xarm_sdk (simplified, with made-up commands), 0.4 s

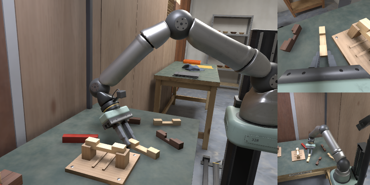R 281 -438 868, 25 66 -71, 94 -35 0, 23. Base. Camera 920 -218 1227, -92 -29 -26, -31 95 6
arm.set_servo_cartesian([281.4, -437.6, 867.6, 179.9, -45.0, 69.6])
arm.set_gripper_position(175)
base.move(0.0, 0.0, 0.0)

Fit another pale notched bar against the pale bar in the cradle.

arm.set_servo_cartesian([284.4, -439.1, 920.3, 180.2, -40.8, 66.2])
arm.set_gripper_position(2)
base.move(-0.2, 0.0, 0.0)
